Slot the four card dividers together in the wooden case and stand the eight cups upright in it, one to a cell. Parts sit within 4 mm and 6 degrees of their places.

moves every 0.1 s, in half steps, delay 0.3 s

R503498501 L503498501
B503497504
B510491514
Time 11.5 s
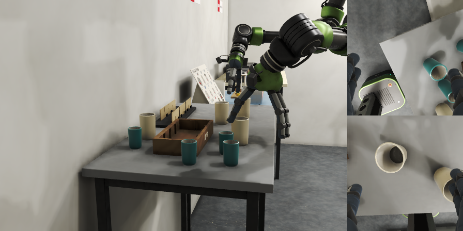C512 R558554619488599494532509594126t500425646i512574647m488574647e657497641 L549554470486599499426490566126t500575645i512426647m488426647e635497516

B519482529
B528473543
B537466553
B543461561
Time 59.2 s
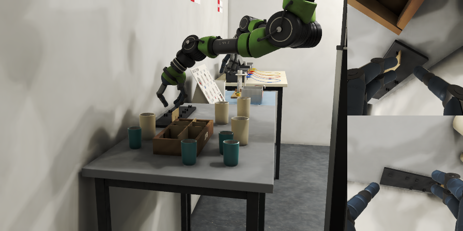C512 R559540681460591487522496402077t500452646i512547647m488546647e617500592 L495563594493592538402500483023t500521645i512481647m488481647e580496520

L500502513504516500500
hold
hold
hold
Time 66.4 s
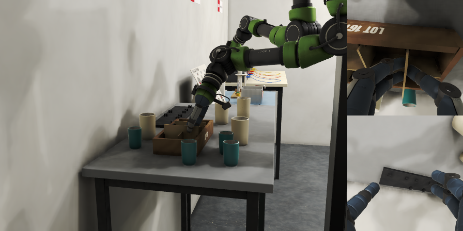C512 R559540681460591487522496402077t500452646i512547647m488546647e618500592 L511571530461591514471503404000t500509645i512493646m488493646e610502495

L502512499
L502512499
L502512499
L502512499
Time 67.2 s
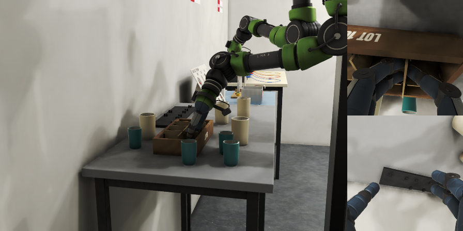C512 R559540681460591487522496402077t500452646i512547647m488546647e618500592 L511575530461591514471503404000t500509645i512493646m488493646e609502496

hold
L502500499
hold
hold
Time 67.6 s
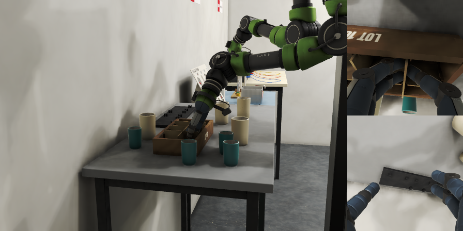C512 R559540681460591487522496402077t500452646i512547647m488546647e618500592 L511575530461591514471503404000t500509645i512493646m488493646e609502496

L502498499t500496499i500503499m500503499
L502496499t500499500i500501500m500501500
Lt500501500i500498500m500499500
L502496499t500503500i500497500m500497500
L502490499t500504499i500496499m500496499
L504482498t500508500i500492500m500491500
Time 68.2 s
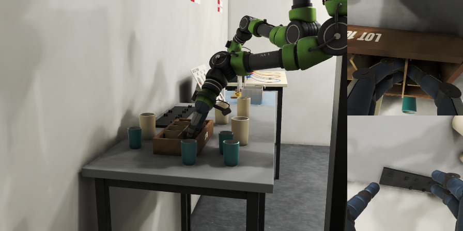C512 R559540681460591487522496402077t500452646i512547647m488546647e618500592 L511575530461591514471503404000t500510645i512492647m488492647e609502496

L504462495t500516500i500484500m500484500
L508444489t500522500i500477500m500477500
L523438470499500503500t500523500i500476500m500476500
L539446446500500504500
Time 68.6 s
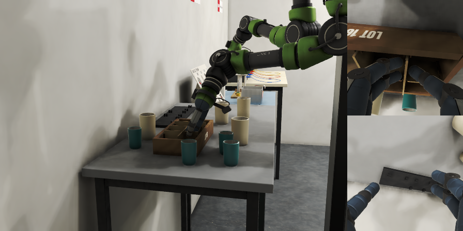C512 R558540681460591487522496402077t500452646i512547647m488546647e618500592 L511573530461591514471503404012t500516645i512486646m488486646e609502495

L561466414499500507500
L575482393499502507500
L585494382500502509500
L587500381500502509500
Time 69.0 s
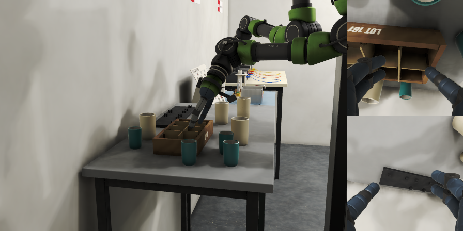C512 R558541681460591487522496402077t500452646i512547647m488546647e618500592 L515563524460591514471502404061t500540645i512462647m488462647e616501492

L582508388499500507500
L570514405499500507500
L549516434
L529514460
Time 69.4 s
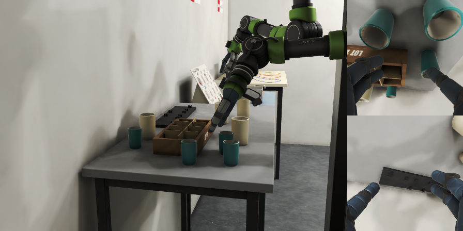C512 R559540680460591487522496402077t500452646i512547647m488546647e618500592 L529562503456589515470501405064t500541645i512460646m488460646e637495487

hold
L505504493
hold
hold
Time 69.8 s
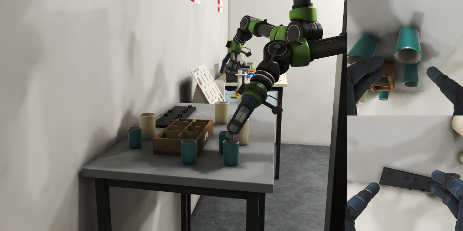C512 R559540681460591487522496402077t500452646i512547647m488546647e618500592 L538565492454587515470501405064t500541645i512460646m488460646e650490495

hold
hold
hold
L497500499
hold
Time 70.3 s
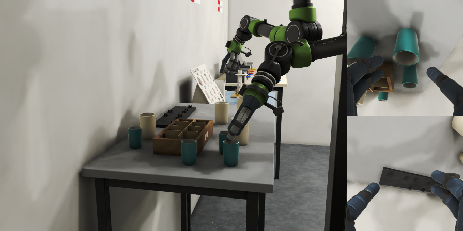C512 R559540680460591487522496402077t500452646i512547647m488546647e618500592 L538565492454587515470500405064t500541645i512460646m488460646e651490495

hold
L500500500
L500500500
hold
hold
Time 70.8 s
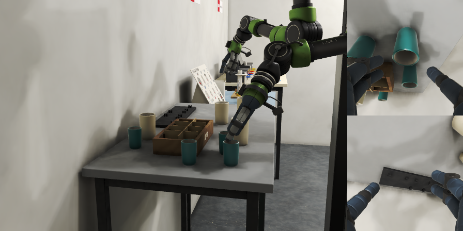C512 R559540681460591487522496402077t500452646i512547647m488546647e618500592 L538565492454587515470500405064t500541645i512460646m488460646e651490495

L500506500t500495500i500505500m500505500
L501514497
L501530497t500495500i500505500m500505500
L501542497t500495500i500505500m500505500
L502538499t500495500i500505500m500505500
L502528499t500495500i500505500m500505500
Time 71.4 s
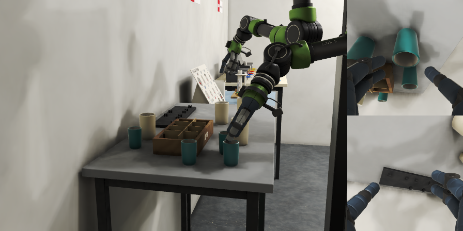C512 R559540681460591487522496402077t500452646i512547647m488546647e618500592 L537566492454587515470500405058t500538645i512463646m488463647e650490495

L502514499t500495500i500505500m500505500
L500506500t500495500i500505500m500505500
Lt500495500i500505500m500505500
Lt500495500i500505500m500505500
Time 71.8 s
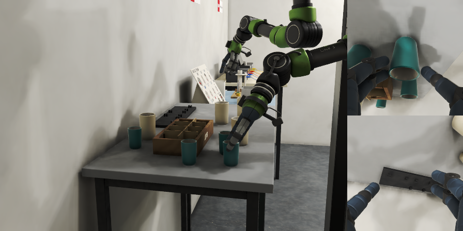C512 R559540681460591487522496402077t500452646i512547647m488546647e618500592 L538573491454587515470500405046t500532645i512469647m488469647e648491496

Lt500499500i500501500m500501500
Lt500496499i500502499m500503499
L500494500t500493498i500505499m500505499
L498482501t500491497i500507498m500507498
L491458509498504501500t500492498
L480436522498512501500t500492498m500508498
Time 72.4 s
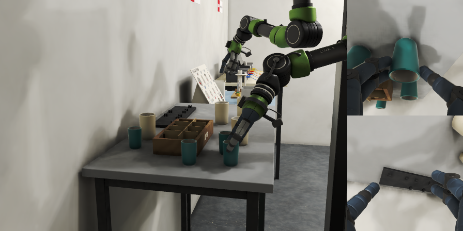C512 R559540681460591487522496402077t500452646i512547647m488546647e618500592 L538573491454587515470500405038t500528645i512473647m488472647e648491496

L454422546500526500500
L429424571500540500500
L407444593499550498500
L398468603499556498500
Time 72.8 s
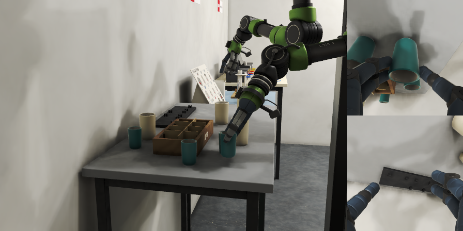C512 R559540680460591487522496402077t500452646i512547647m488546647e618500592 L535565494454587516466499406037t500527645i512473646m488473647e649491495

L400486599499554498500
L412494586500548500500
L437496562500534500500
L466496538503522501500
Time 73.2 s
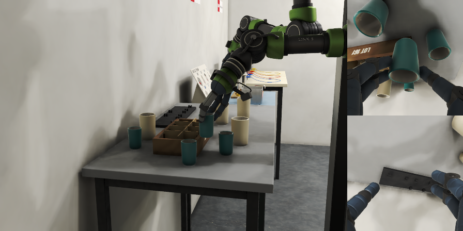C512 R559540680460591487522496402077t500452646i512547647m488546647e618500592 L522557508461588526443499418037t500527645i512473646m488473647e638496492

L488498515
hold
hold
L502498499
